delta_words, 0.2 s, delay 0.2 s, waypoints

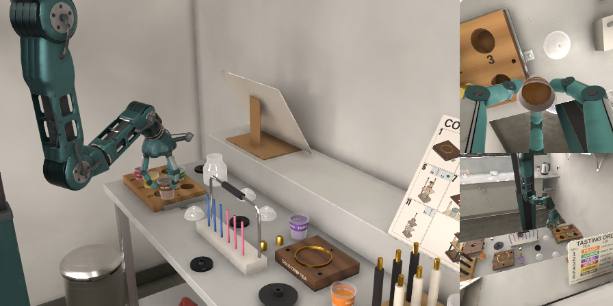R -208 633 1415, 10 99 2, -26 4 -96, 44, tips 0 -30 152, 27 15 152, -26 15 152. Base. Camera 736, -1 36 93, 100 3 0

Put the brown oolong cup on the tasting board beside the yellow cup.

R left 27 down 5 away 68 ccw 8 close 14t500508497i490494497m511494496 B500500500
